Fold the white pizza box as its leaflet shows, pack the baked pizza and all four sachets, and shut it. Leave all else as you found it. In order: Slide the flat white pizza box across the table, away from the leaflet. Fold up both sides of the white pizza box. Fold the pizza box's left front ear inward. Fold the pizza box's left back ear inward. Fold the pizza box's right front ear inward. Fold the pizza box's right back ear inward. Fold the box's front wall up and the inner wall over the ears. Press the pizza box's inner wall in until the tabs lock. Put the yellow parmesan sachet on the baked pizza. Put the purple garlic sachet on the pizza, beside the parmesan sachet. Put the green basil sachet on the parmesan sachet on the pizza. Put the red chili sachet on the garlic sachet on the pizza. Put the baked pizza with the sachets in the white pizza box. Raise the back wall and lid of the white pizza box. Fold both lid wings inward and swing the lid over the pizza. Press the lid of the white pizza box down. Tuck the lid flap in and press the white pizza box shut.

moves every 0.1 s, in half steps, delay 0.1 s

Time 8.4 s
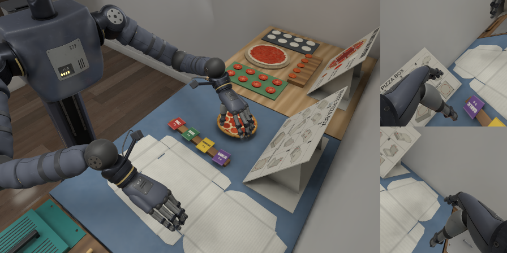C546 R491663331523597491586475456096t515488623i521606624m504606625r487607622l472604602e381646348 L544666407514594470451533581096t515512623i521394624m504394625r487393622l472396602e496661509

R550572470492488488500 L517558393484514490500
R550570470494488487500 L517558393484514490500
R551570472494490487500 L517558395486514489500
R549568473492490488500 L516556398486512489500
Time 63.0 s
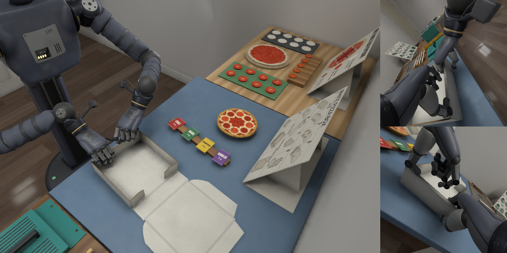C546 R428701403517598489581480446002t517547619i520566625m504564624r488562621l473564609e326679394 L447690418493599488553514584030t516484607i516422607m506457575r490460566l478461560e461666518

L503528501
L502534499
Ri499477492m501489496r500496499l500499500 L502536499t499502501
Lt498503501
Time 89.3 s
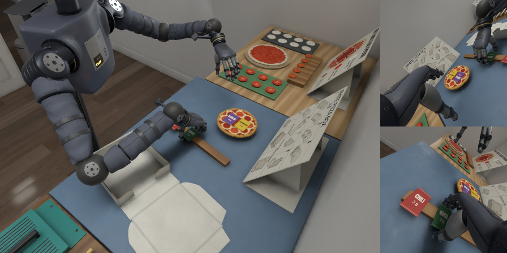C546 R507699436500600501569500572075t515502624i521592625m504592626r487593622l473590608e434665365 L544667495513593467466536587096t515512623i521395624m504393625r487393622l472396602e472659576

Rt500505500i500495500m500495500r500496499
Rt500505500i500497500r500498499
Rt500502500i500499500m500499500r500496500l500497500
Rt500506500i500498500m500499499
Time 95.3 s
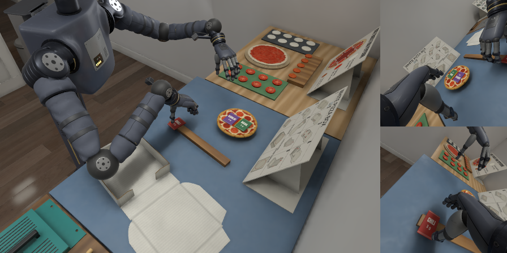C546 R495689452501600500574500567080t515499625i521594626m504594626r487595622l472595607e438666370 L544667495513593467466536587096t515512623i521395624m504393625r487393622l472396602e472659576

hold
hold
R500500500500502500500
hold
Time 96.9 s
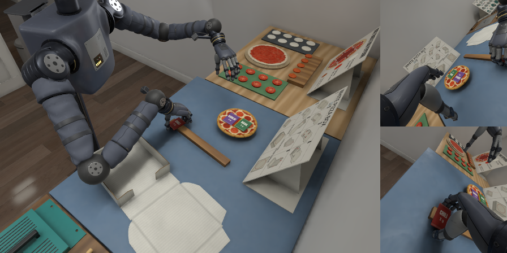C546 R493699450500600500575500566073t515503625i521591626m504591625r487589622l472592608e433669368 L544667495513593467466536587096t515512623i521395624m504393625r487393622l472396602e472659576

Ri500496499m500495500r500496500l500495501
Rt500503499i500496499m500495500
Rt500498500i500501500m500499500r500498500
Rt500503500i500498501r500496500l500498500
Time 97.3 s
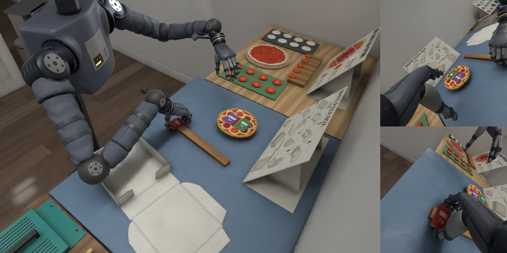C546 R493699450500600500575500566066t515505624i521587625m504586625r487586622l472586610e433669368 L544667495513593467466536587096t515512623i521395624m504393625r487393622l472396602e472659576

Rt500508501i500496501m500498500
Rt500512500i500494500m500497500r500498500
Rt500510500
Rt500511500i500494500m500497500l500499500
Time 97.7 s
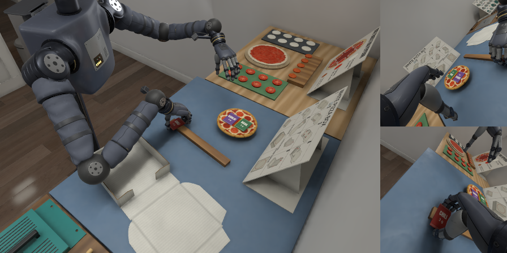C546 R493699450500600500575500566064t516506625i521586626m504585625r487584622l472584610e433669368 L544667495513593467466536587096t515512623i521395624m504393625r487393622l472396602e472659576

Rl500498500
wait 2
R500470500
R504442500
R530438504499498498500
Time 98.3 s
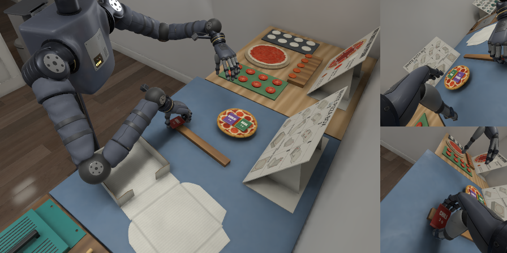C546 R493695450500600500575500566064t516506625i521585626m504585625r487584622l472582610e434668368 L544667495513593467466536587096t515512623i521395624m504393625r487393622l472396602e472659576

R558450506500496500500
R588472510500494500500
R611490510500494500500
R618500511500492500500
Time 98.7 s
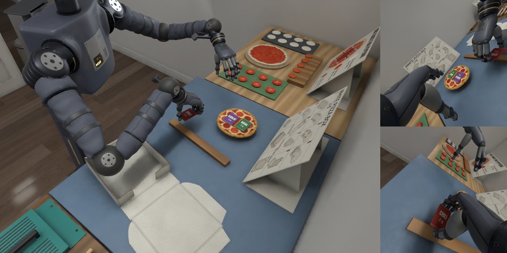C546 R508686452500600500573500569064t516506625i521585626m504585625r487584622l472582610e444663372 L544667495513593467466536587096t515512623i521395624m504393625r487393622l472396602e472659576

R618500511502492499500
R618500511501492497500
R620500511501492497500
R618500511499494498500t499511500
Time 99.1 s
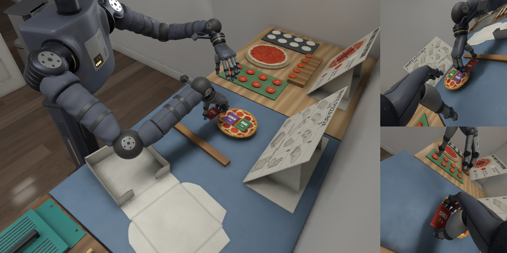C546 R534686455500600500568500573064t516506625i521585626m504585625r487584622l472582610e458658384 L544667495513593467466536587096t515512623i521395624m504393625r487393622l472396602e472659576

R611500510499494498500
R570500507
R523502502
hold
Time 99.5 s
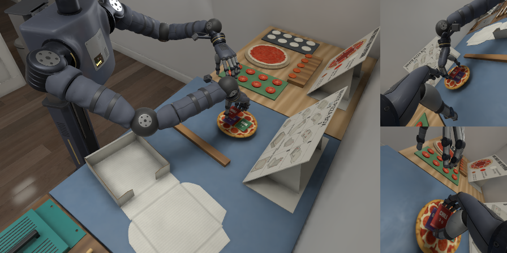C546 R553686457499600500566501576064t515507625i521585626m504585625r487584622l472582610e469649400 L544668495513593467465536587096t515512623i521395624m504393625r487393622l472396602e472659576

R498500496
R499502498
R502524499
R502546499t500508500i500495500
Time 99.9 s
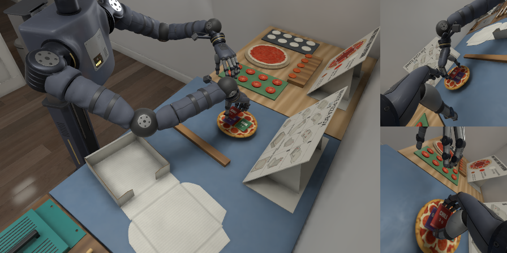C546 R552687456500600500566500575064t515507625i521585626m504585625r487584622l472582610e469649400 L544667495513593467466536587096t515512623i521395624m504393625r487393622l472396602e472659576

R500538500t500503500i500498500m500499500r500499500
Rt500499500i500501500m500501500r500501500l500501500
R500500500501498497500t500498500i500502500m500502500r500502500l500502500
Rt500497500i500504500m500504500r500504500l500504500
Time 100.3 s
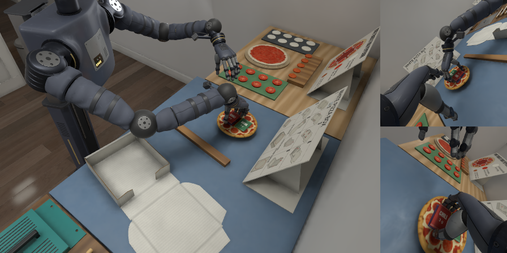C546 R553693456500600500566500575066t515505625i521586626m504586625r487585622l472583610e468652401 L544667495513593467466536587096t515512623i521395624m504393625r487393622l472396602e472659576

R500500500500500500500
Rt500499500i500503500m500505500r500506500l500505499
Ri500502500m500503500l500506499
hold
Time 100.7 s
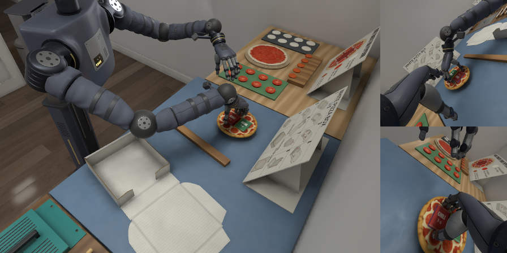C546 R553693456501600500565499576073t515503625i521590626m504591626r487591622l472588609e468652401 L544667495513593467466536587096t515512623i521395624m504393625r487393622l472396602e472659576

R498498501t500499500l500504499
hold
Ri500501500
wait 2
R500462496t500503500i500497500m500495500r500496500l501496501 L503502497t500487502i500508501m500508500r500508500l500505503
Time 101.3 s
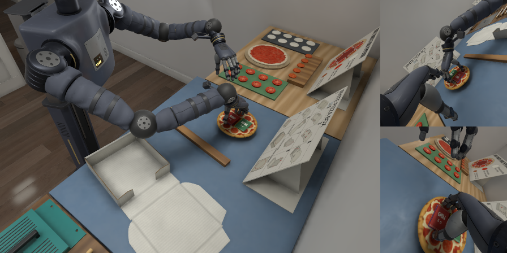C546 R552693457501600500565499576075t515502625i521592626m504592625r487592622l472594608e468652401 L544667495513593467466536587096t515512623i521395624m504393625r487393622l472396602e472659576

R500432491502500499500 L509504491t500483502i500512501m500512500r500512500l500509505
R500444480506500495500i500497500m500495500r500496500l500496501 L519510480t500485501i500510500m500512500r500512500
R498476472510500493500t500503500i500497500r500497500 L530516470t500490500i500506499m500512500r500512500l500507503
R500494467510500493500i500497500 L535518466t500497499i500507499m500506500r500505500l500509503
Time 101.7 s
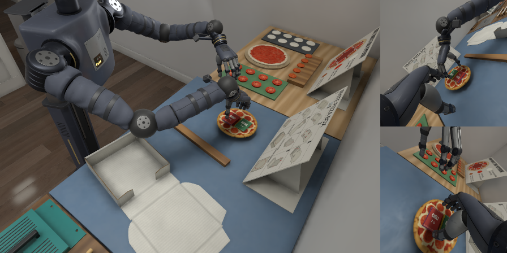C546 R553683455503600502565497576068t515504625i521589626m504587626r487588622l473589609e468649397 L546669493513593467466536587076t515497625i521407626m504405625r487405622l472403606e474660573

R500500467510500493500t500503500e482510466 L536518468500498500500t500497500i500504500m500505500r500505500l500503501
R498500468511500490500t500501500i500500499m500499500 L535518471i500503500m500504500r500503500l500504501
R499498470511500490500t500505500i500498500m500498500 L534516469t500496500m500501500
R498500468511500490500t500500499i500499500m500499500 L534518469t500490500i500504500m500502500
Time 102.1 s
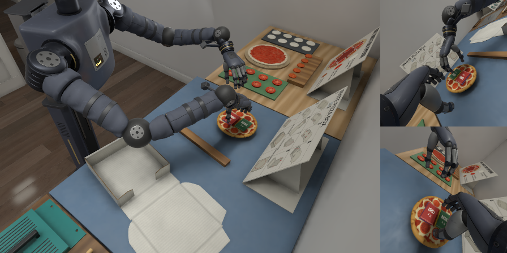C546 R553682448509599510565486575064t515507625i521586625m504586626r487586622l472589609e464652390 L554673486513593467465536586065t515492625i521413626m504413625r488413622l472410609e479661565

R500500467511500490500t500505499i500497500m500499499 L536518468t500499500i500501500
R500500467510500493500t500499500i500501500m500501500 L534518469502498499500t500504500i500501500m500501500
R501498469510500493500i500501500 L534516469
R499500470511500490500 L534518469
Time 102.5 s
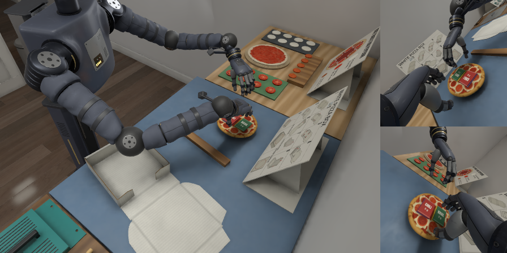C546 R553682441516597518563476573059t515510624i521584625m504584625r487586622l472588609e460656385 L562677479513594467464535586059t515489625i521415626m504414625r488414622l472412609e484660555

R499500470511500490500 L534518469499498498500
R500500467509500491500 L534516469
R501500469509500491500 L533516471
R500502480 L521510484
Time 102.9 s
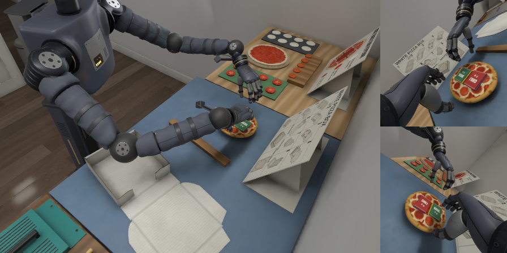C546 R553682434522594526561466571062t515508625i521585625m504585626r487586622l472588609e455659381 L569681472514593467464536586063t515492625i521415626m504414625r488414622l472412609e488658545

L506504495
R499498503
hold
hold
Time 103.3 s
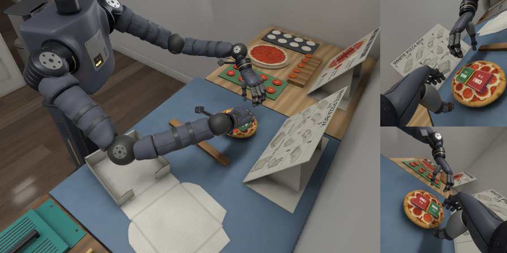C546 R553682432524593528561463570062t515508625i521585625m504585626r487586622l472588609e454660380 L572682470514593467464536586063t515492625i521415626m504414625r488414622l472412609e489657541

hold
R501530506502502499500 L498528496
R504556514 L497554495
R505558515 L496556491
